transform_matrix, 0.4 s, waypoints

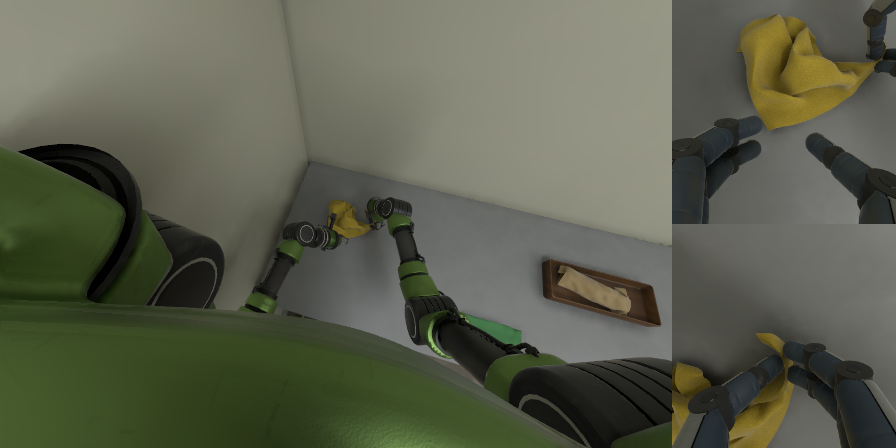R 536 3 845, 0 0 -100, -62 -79 0, 0, tips 0 -9 147, 12 8 148, -12 9 147. L 418 134 901, 50 0 -87, -7 -100 -4, 36, tips 0 27 145, 12 -26 147, -12 -26 147. Base. Head 18 66. Camera 90 19 1764, 39 13 -91, 30 -95 0
right matrix: 0.788 -0.616 0.001 0.536 -0.616 -0.788 0.004 0.003 -0.001 -0.004 -1.000 0.845; gripper: 0.000; thumb: 0.000 -0.009 0.147; index: 0.012 0.008 0.148; middle: -0.012 0.009 0.147
left matrix: 0.864 -0.065 0.498 0.418 -0.078 -0.997 0.004 0.134 0.497 -0.042 -0.867 0.901; gripper: 0.036; thumb: 0.000 0.027 0.145; index: 0.012 -0.026 0.147; middle: -0.012 -0.026 0.147
base: 0.000 0.000 0.000
head: 0.310 1.145

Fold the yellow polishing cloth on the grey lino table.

right matrix: 0.721 -0.693 0.001 0.517 -0.693 -0.721 0.000 -0.030 0.001 -0.001 -1.000 0.846; thumb: 0.000 0.003 0.141; index: 0.012 -0.004 0.143; middle: -0.012 0.001 0.144
left matrix: 0.865 -0.065 0.498 0.419 -0.078 -0.997 0.004 0.134 0.497 -0.042 -0.867 0.901; middle: -0.012 -0.027 0.147
